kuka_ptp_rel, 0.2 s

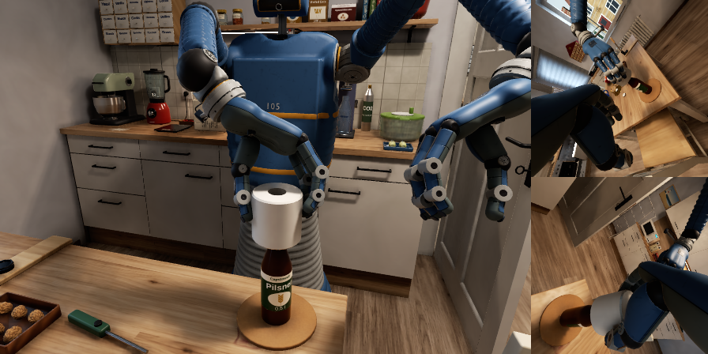R joints 110 -17 16 42 -140 53 54, 828 200 1023, 41 21 -89, -45 90 0, 91, tips 27 13 198, 37 130 200, 7 129 200, -22 124 194. L joints 131 23 -17 72 55 -54 -146, 815 523 1061, 43 10 -90, -26 96 -2, 84, tips 26 -20 198, 37 -130 200, 7 -130 200, -22 -131 194. Torso joints 306. Camera 1413 345 1293, -91 -27 -32, -28 96 0

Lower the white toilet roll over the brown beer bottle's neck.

R: PTP_REL {A1 -0.39, A2 -0.05, A3 -0.12, A4 -0.10, A5 0.12, A6 -0.18, A7 -0.26}
R: GRIP(76.0)
L: GRIP(84.0)
